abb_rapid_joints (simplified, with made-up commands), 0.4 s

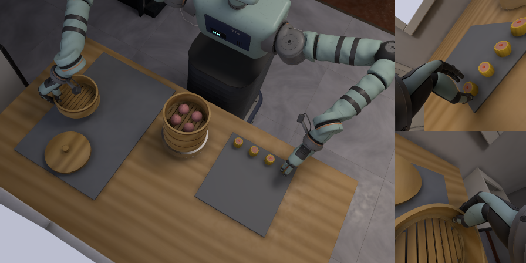R joints 119 73 -106 81 -130 82 -119, 685 -380 881, 0 0 -100, 71 -71 0, 0, tips 13 33 104, 18 43 106, 3 44 104. L joints 80 125 -76 126 104 -38 27, 461 415 856, 0 -1 -100, -98 17 0, 41, tips 12 -13 105, 18 -66 106, 3 -66 105. Torso joints 110. Base. Camera 1006 289 1916, -41 -17 -89, -50 86 7
T_ROB_R: MoveAbsJ [118.9,72.7,-105.5,81.4,-129.9,81.7,-118.8], v10, fine, tool0;
T_ROB_R: g_MoveTo 0.0;
T_ROB_R: Set_thumb [12.7,33.2,104.5];
T_ROB_R: Set_index [18.2,43.0,105.8];
T_ROB_R: Set_middle [3.0,43.7,104.2];
T_ROB_L: MoveAbsJ [80.0,124.7,-76.1,126.3,103.6,-37.5,27.3], v10, fine, tool0;
T_ROB_L: g_MoveTo 40.5;
T_ROB_L: Set_thumb [12.1,-12.8,104.6];
T_ROB_L: Set_index [18.4,-65.9,105.8];
T_ROB_L: Set_middle [3.0,-65.9,105.3];
Set_torso [109.9];
Set_base [0.0,0.0,0.0];

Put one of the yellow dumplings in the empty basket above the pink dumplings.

T_ROB_R: MoveAbsJ [130.4,70.0,-106.0,84.2,-129.2,94.9,-123.0], v300, fine, tool0;
T_ROB_R: Set_thumb [20.4,73.3,77.4];
T_ROB_R: Set_index [14.4,14.3,88.2];
T_ROB_R: Set_middle [4.2,32.6,97.7];
T_ROB_L: MoveAbsJ [79.9,124.7,-76.1,126.2,103.6,-37.5,27.3], v10, fine, tool0;
T_ROB_L: g_MoveTo 40.3;
T_ROB_L: Set_thumb [12.3,-12.1,104.6];
T_ROB_L: Set_index [18.3,-66.6,105.8];
T_ROB_L: Set_middle [3.1,-65.6,105.2];
Set_base [0.2,-0.1,0.0];
